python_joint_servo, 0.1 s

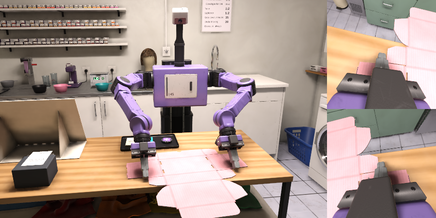R joints 96 23 58 53 -83 -35 45, 794 -221 879, 69 7 -72, 10 -100 0, 0. L joints 90 20 74 63 -108 -59 83, 758 139 878, 69 7 -72, 10 -100 0, 0. Torso joints 698. Base. Camera 1643 -201 1384, -96 6 -28, 7 100 -1
right.servo_j([1.681, 0.405, 1.010, 0.918, -1.443, -0.618, 0.778])
right.gripper.move(0.000)
left.servo_j([1.577, 0.353, 1.288, 1.099, -1.879, -1.038, 1.446])
left.gripper.move(0.000)
torso.move(0.698)
base.move(0.000, 0.000, 0.000)

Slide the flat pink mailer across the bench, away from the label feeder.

right.servo_j([1.712, 0.325, 0.967, 0.955, -1.509, -0.645, 0.960])
left.servo_j([1.602, 0.482, 1.265, 1.185, -1.868, -0.986, 1.384])
torso.move(0.696)
